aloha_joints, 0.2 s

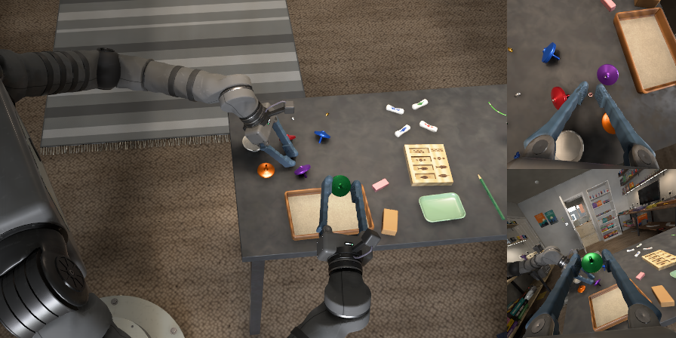R joints 23 44 -17 94 -68 53 -73, 625 -212 240, 51 86 2, 84 -50 -22, 43. L joints 50 23 -60 84 -150 71 -15, 660 31 18, 42 -40 -82, -69 -72 0, 15. Camera 154 -674 1235, 28 49 -83, 88 -48 1
[0.877, 0.410, -1.042, 1.460, -2.616, 1.247, -0.254, 0.12, 0.402, 0.762, -0.290, 1.633, -1.191, 0.928, -1.277, 0.35]

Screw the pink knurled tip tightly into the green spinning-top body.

[0.876, 0.409, -1.042, 1.458, -2.616, 1.245, -0.255, 0.06, 0.403, 0.762, -0.290, 1.632, -1.191, 0.928, -1.277, 0.27]
